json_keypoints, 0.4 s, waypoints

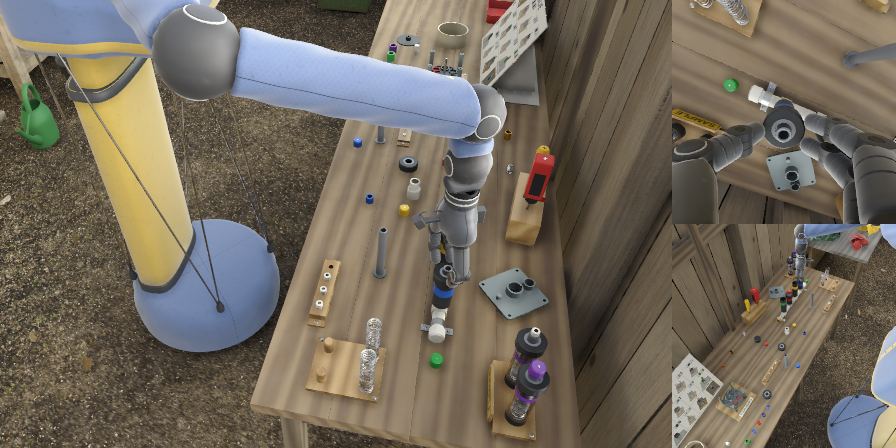R 823 -561 161, 1 0 -100, -29 96 0, 43, tips 0 -34 176, 15 33 178, -15 31 177. Base. Camera 720 -1337 1019, -11 70 -70, 99 16 0
{"arm": {"points": [821.5, -560.6, 281.1, 832.1, -591.0, 161.2, 813.6, -530.5, 161.0], "thumb": [0.0, -34.0, 176.1], "index": [15.2, 32.7, 177.9], "middle": [-15.2, 30.8, 177.4]}, "base": [0.0, 0.0, 0.000]}

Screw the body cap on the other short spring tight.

{"arm": {"points": [822.4, -559.2, 279.6, 853.0, -574.7, 160.1, 795.1, -544.8, 159.2], "thumb": [0.0, -35.0, 176.1], "index": [15.2, 33.1, 178.0], "middle": [-15.2, 33.0, 177.7]}}
